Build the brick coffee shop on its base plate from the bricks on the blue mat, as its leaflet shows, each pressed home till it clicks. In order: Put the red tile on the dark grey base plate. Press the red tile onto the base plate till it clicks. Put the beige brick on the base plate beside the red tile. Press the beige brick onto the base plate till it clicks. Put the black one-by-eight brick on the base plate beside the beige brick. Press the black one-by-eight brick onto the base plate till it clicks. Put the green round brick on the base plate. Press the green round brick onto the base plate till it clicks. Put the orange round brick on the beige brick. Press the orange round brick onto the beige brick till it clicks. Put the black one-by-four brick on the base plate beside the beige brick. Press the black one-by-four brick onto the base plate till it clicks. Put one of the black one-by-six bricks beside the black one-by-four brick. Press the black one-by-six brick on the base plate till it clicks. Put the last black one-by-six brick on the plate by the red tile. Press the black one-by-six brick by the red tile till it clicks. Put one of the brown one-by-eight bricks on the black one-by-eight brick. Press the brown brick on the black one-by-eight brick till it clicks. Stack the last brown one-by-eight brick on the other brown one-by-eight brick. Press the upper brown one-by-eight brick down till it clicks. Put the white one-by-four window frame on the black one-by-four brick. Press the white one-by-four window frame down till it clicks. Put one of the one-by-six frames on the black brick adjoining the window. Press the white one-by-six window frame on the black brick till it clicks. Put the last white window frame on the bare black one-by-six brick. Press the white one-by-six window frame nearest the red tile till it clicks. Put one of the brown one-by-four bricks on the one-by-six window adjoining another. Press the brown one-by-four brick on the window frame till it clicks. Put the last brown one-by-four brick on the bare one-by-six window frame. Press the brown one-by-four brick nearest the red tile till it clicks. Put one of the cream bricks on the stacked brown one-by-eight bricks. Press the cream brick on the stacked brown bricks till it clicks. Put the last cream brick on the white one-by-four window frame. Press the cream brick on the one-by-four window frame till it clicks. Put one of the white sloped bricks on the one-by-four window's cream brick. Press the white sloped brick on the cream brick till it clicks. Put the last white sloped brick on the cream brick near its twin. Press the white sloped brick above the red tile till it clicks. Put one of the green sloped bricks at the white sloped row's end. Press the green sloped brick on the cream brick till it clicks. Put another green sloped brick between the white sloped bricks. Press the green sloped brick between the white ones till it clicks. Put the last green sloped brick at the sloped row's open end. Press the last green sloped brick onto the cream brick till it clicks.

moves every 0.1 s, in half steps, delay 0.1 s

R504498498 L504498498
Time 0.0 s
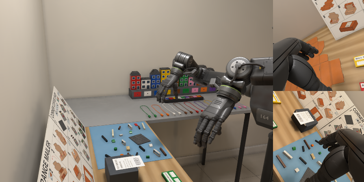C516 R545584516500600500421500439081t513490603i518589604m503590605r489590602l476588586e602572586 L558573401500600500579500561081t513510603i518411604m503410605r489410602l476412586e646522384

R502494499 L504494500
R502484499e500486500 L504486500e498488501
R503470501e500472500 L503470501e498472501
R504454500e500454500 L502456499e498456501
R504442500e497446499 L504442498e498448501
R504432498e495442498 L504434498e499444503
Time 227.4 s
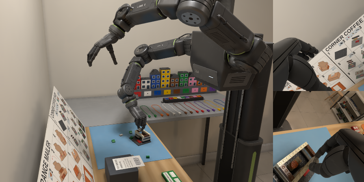C516 R511629532500600500570500428004t513529604i513553605m506538552r491535547l482535543e518543600 L473535479500600500596500528081t513510603i518411604m503410605r489410602l476412586e550484431

R485520517500536500500
R493514509500520500500
R499506503
hold
Rt500508497i502490497r500501500
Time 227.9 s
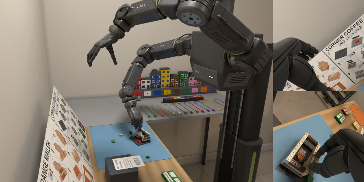C516 R509632535500600500553500415004t513529604i513553605m506538552r491535547l482535543e522544605 L473535479500600500596500528081t513510603i518411604m503410605r489410602l476412586e550484431

hold
hold
R502502499501498502500
R503504497499496503500
R503504497
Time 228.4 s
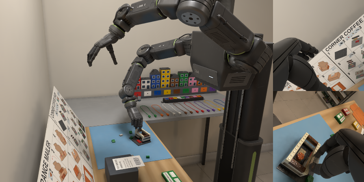C516 R509632535500600500553500415004t513529604i513553605m506538552r491536547l482535543e522544605 L473535479500600500596500528081t513510603i518411604m503410605r489410602l476412586e550484431

R503504497
R502504499
R502504499
hold
hold
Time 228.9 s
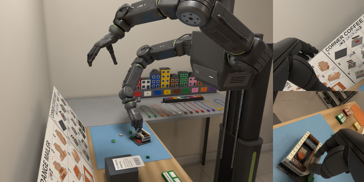C516 R509633535499600499554500416004t513529604i513552605m506538552r491536547l482535543e521545605 L473535479500600500596500528081t513510603i518411604m503410605r489410602l476412586e550484431

R504498498500504500500
R504496498500508500500
hold
R502498499
R502500499
R502502499
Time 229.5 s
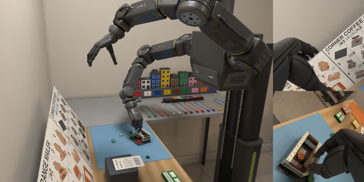C516 R509633535499600499551500414004t513528604i513552605m506538552r491536547l482535543e522544605 L473535479500600500596500528081t513510603i518411604m503410605r489410602l476412586e550484431

hold
hold
R502498499
R504496498500502500500
Rt502509498i501492498
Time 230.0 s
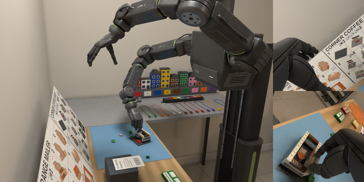C516 R509633535499600499551500414004t513528604i514552605m506538552r491536547l482535543e522545605 L473535479500600500596500528081t513510603i518411604m503410605r489410602l476412586e550484431

R504498498
R502502499
hold
hold
hold
R501498497500496500500
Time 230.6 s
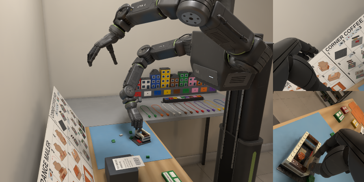C516 R509633535499600499551500414004t514529605i513553605m506538552r491536547l482535543e522545606 L474535479500600500596500528081t513510603i518411604m503410605r489410602l476412586e550484431

R501496497500492500500
R501498497
hold
R502502499
hold
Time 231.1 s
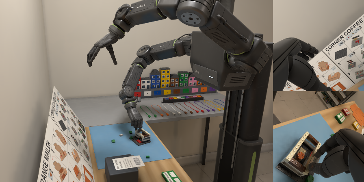C516 R509633535500600499554499416004t514529605i513553605m506538552r491536547l482535543e522545605 L473535479500600500596500528081t513510603i518411604m503410605r489410602l476412586e550484431

hold
hold
hold
R502500499500498500500
R503498501
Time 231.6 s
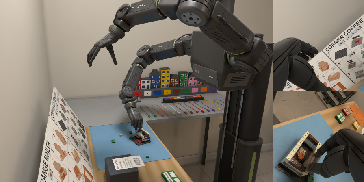C516 R508633535500600499554499416004t514529605i513553605m506538552r491536547l482535543e522545605 L473535479500600500596500528081t513510603i518411604m503410605r489410602l476412586e550484431

hold
hold
R504500498
R504502498
hold
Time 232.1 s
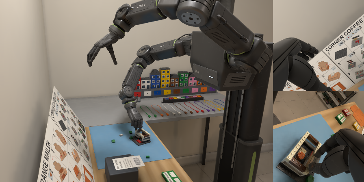C516 R509633535500600499554499416004t514529605i513553605m506538552r491536547l482535543e522545605 L473535479500600500596500528081t513510603i518411604m503410605r489410602l476412586e550484431

hold
R502500499t500506498i500493498
Rt500502499i500498499
Rt500499500i500501500
Rt500499500i500502500
R502496499t500498500i500502500
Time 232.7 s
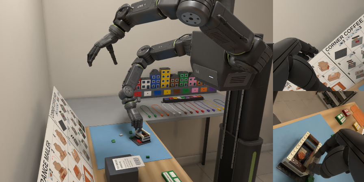C516 R509633535500600499554499416005t513528605i513554605m506538552r491536547l482535543e522545605 L473535479500600500596500528081t513510603i518411604m503410605r489410602l476412586e550484431

R502492499t500498500i500502500
R504482498t500493500i500505500m500500502r500499501l500500501
R504474498i500504500m500499505r500498503l501498502
R504478498i500502500m500498506r500499505l500499504
Rm500499506l500499503
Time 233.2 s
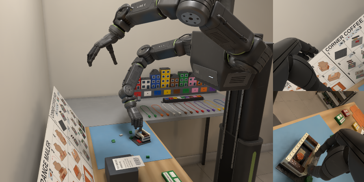C516 R509631535500600499554499416013t513522605i513559605m506537554r491535548l482534544e522544606 L473535479500600500596500528081t513510603i518411604m503410605r489410602l476412586e550484431

Rm499500505r500500502
Rr500500502l500500503
hold
Rr500500502
R496496506505500496500t500494500i500505500m500500501r500500502e492494492
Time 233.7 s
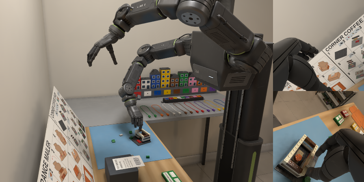C516 R509630535500600499554499416015t513520605i513559605m505536561r491534553l481533548e522543606 L473535479500600500596500528081t513510603i518411604m503410605r489410602l476412586e550484431

R485496521511502491500t500491500i500508500l501500501e489492489
R478494529516502487500e485490485
R478498529516504487500r500500501
R486500519513502490500
R494502511
